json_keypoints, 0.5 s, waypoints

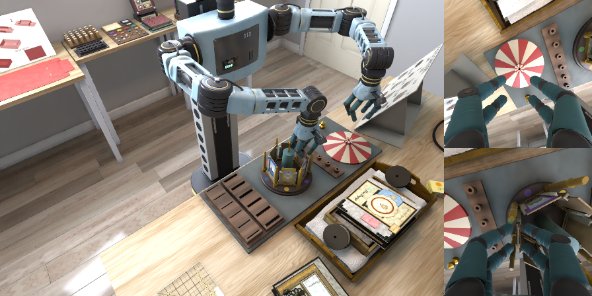R 464 35 119, 0 0 -100, -15 -99 0, 14, tips 19 -15 131, 19 16 131, -19 14 131, -19 -15 131. L 495 270 187, 0 0 -100, -40 -92 0, 36, tips 19 26 131, 19 -26 131, -19 -26 131, -19 26 131. Base. Camera 932 -556 870, -62 34 -71, 54 84 -7
{"right": {"points": [464.0, 34.6, 238.5, 466.7, 51.9, 118.6, 461.4, 17.9, 118.5], "thumb": [18.7, -14.8, 131.1], "index": [18.6, 15.8, 130.9], "middle": [-18.6, 14.3, 131.1], "ring": [-18.6, -15.0, 130.6]}, "left": {"points": [495.3, 270.3, 307.4, 484.3, 244.4, 187.5, 506.6, 296.0, 187.4], "thumb": [18.6, 26.2, 131.0], "index": [18.6, -26.2, 131.2], "middle": [-18.6, -26.4, 130.8], "ring": [-18.6, 25.8, 131.0]}, "base": [0.0, 0.0, 0.000]}

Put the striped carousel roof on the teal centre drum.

{"right": {"points": [463.9, 34.9, 256.9, 467.2, 56.2, 136.9, 460.7, 14.3, 136.8], "thumb": [18.7, -19.3, 130.9], "index": [18.6, 19.8, 131.1], "middle": [-18.6, 19.5, 131.0], "ring": [-18.6, -19.5, 130.8]}, "left": {"points": [493.5, 268.5, 298.5, 482.6, 242.9, 178.5, 504.7, 294.0, 178.5], "thumb": [18.6, 26.3, 131.0], "index": [18.6, -25.6, 131.1], "middle": [-18.6, -26.5, 130.8], "ring": [-18.6, 25.9, 130.9]}, "base": [0.0, 0.1, 0.000]}
